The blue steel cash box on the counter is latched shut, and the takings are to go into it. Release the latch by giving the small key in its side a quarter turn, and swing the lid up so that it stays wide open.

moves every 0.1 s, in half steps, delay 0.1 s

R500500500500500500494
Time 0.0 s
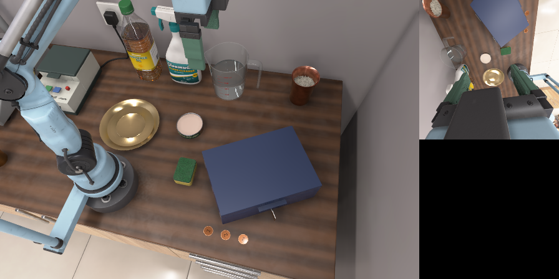C560 R493594353500600500476500403094

R506510489502506501500
R511526473504514505482
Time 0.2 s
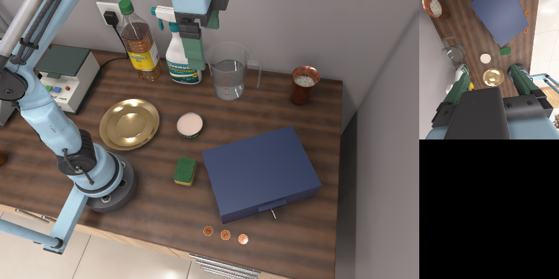C560 R493594353500600500476500403094

R521546453507524510500
R529562436512532514470
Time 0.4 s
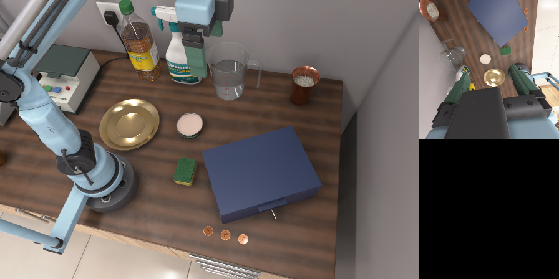C560 R494597350498600502470501404085

R536576424513540515500
R539586416514544518485
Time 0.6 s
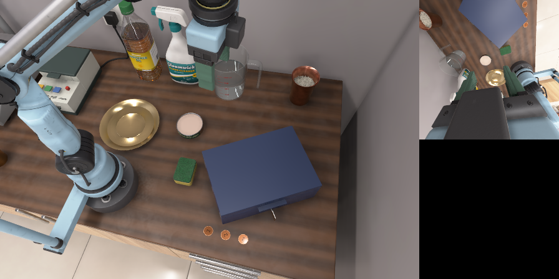C560 R498604343493600507459504409062

R543590414515546519500
R543594414517546518486
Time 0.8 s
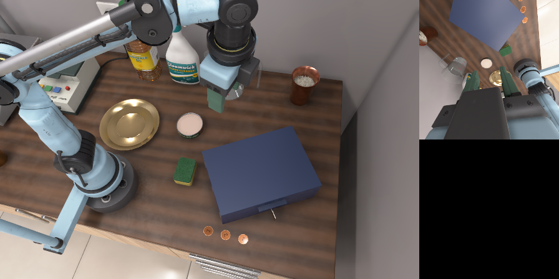C560 R502613335488598513445505417048

R542594419518544516500
R541596420518544516488
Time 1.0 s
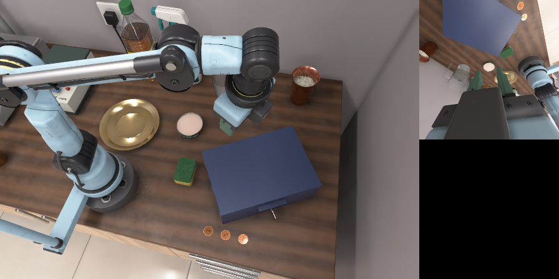C560 R506622326485596522432506427035

R543594424518544516500
R544596426519544515500
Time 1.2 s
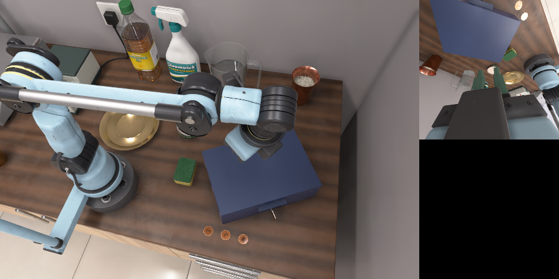C560 R510632319484594531421506439023

R543598427519542515500
R541598430520540513500
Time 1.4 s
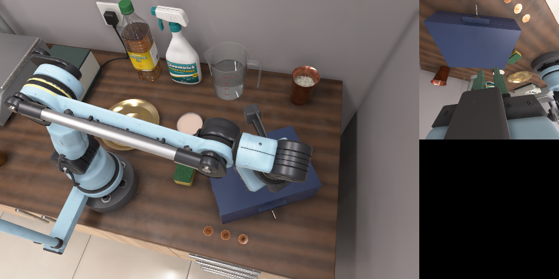C560 R515642311484590540413506452023

R542598432520540513500
R543598434521540511500
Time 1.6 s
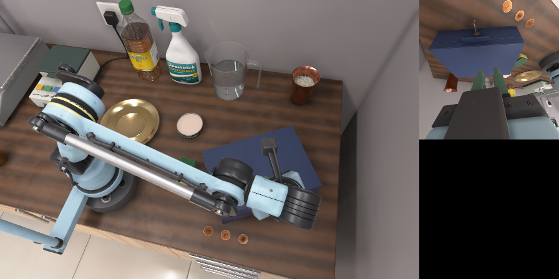C560 R518649306485588546408505462023

R538590444520536510500
R533578454517530508500
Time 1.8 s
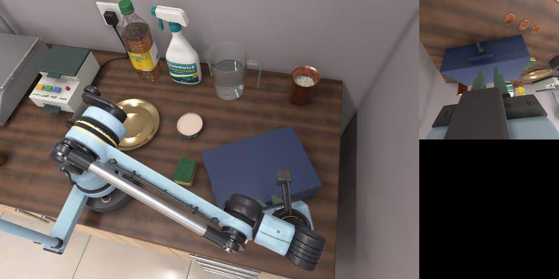C560 R523661298490582556402503478023

R524560465511522506500
R517540475508516503500
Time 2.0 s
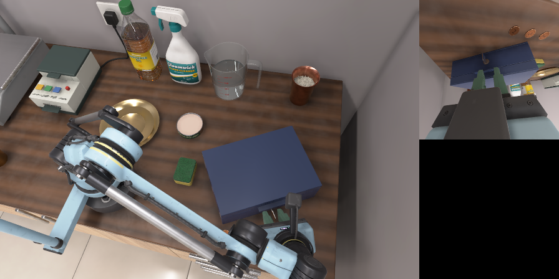C560 R526669294493578562401501488023

R510522487
hold
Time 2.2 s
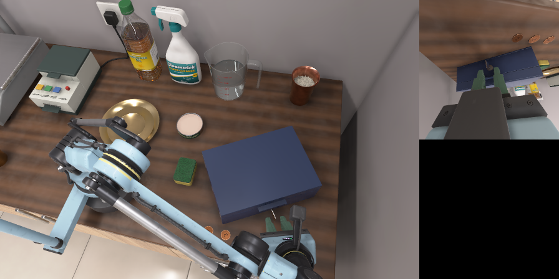C560 R527672291495577564400500493023

R501502498500500500500
hold
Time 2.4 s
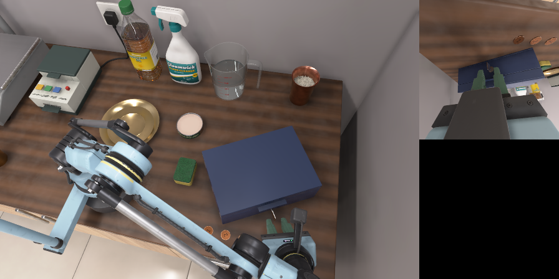C560 R528673291496577564400500493023

hold
R499518517
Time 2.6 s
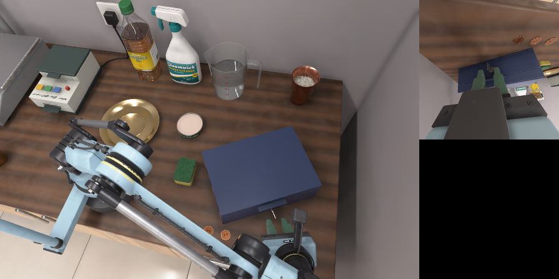C560 R528673291495577564400500493023

R500534533
R501538538
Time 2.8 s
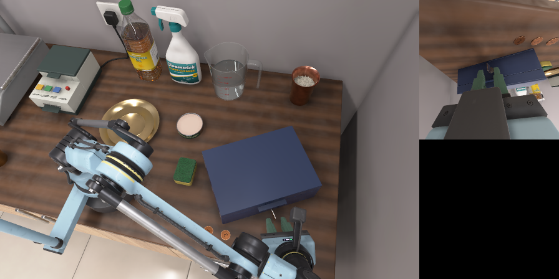C560 R528675293495577564400500493023

R500530530500500500489
R499520517
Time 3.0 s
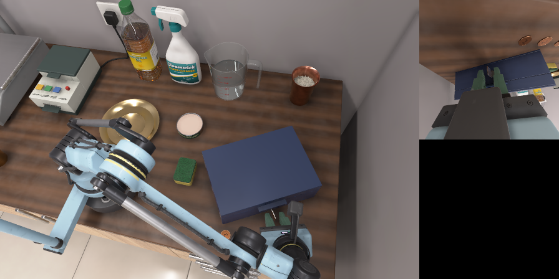C560 R528679297495577564400500493023

R498512509
R499506504
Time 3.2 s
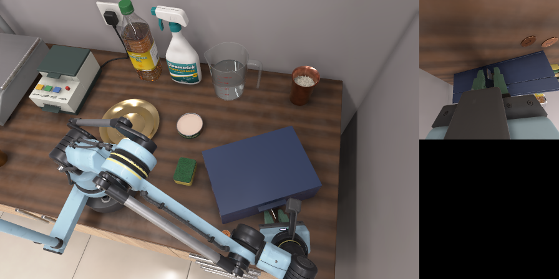C560 R528680298496577564400500493023

hold
hold
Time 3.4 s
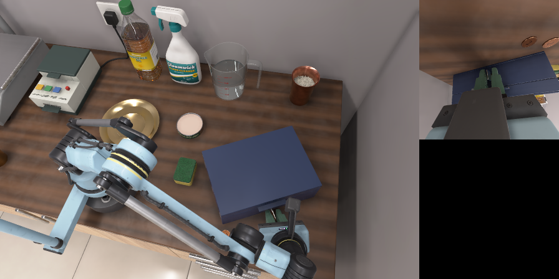C560 R528681299496577564400500493012

R500500500502500497500
R500500500511490483500
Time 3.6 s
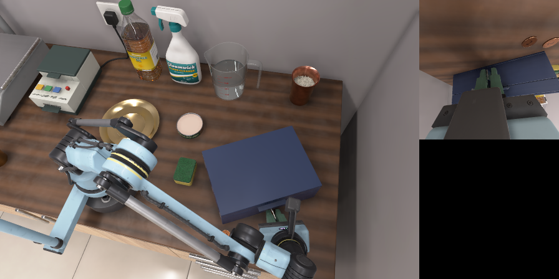C560 R528681299496577564400500493012

R500500500520478465500
R502498501524470445500
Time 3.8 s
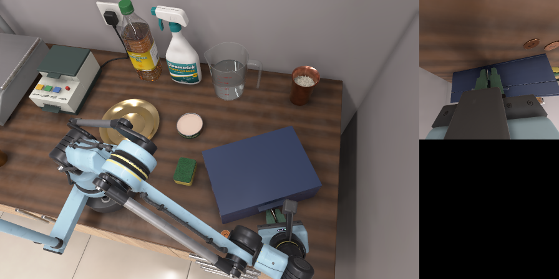C560 R528681299498574567401508489012

R502498501526468434500
R502498501523466421500
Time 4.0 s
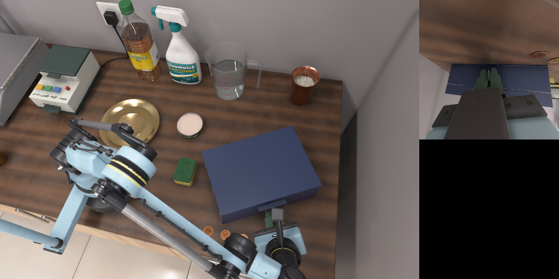C560 R528681299505567574406529480012

R501498498519466416500
R501498498510466412500
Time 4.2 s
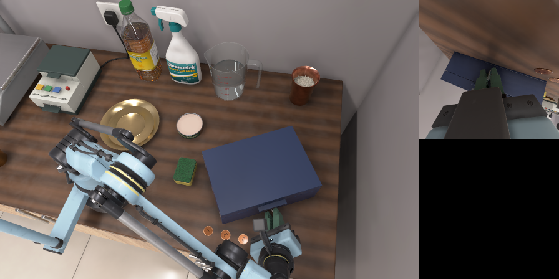C560 R528681299514559580421555473013

R501500498501466410500
R500500500493464411500
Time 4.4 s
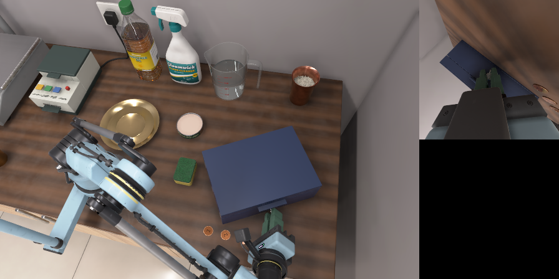C560 R528680299521551583444576467013

R500500500486464413500
R498500499484466425500
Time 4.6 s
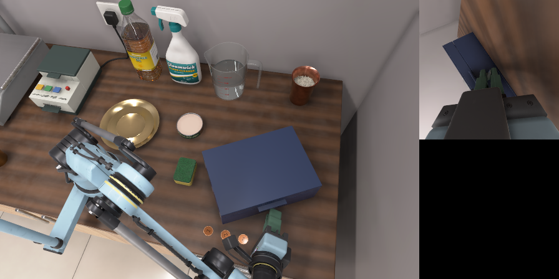C560 R528680299526546585475588460012

R498500499484470439500
R500500500486478456500
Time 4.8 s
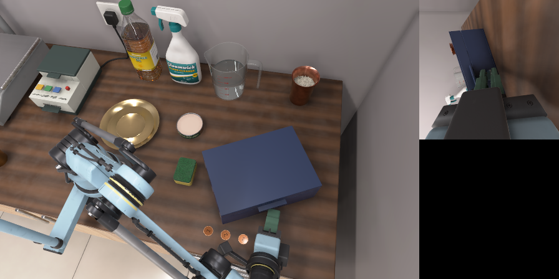C560 R528680299528544585496589455013

R500500500489484469513
R500500500493490482500
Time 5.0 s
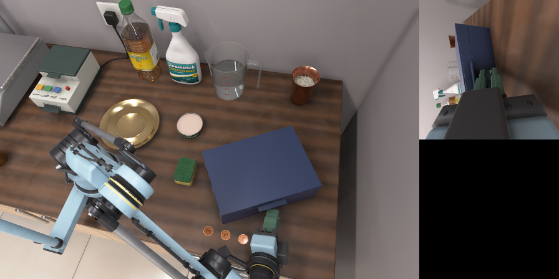C560 R528680299528544585517585451014

hold
hold
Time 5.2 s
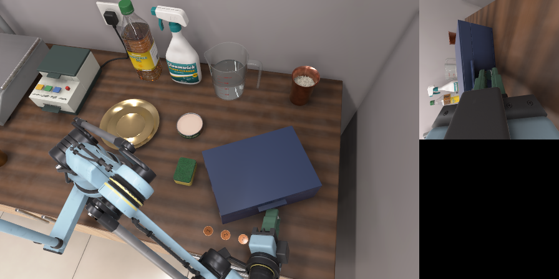C560 R528680299528544585523583450016

hold
hold
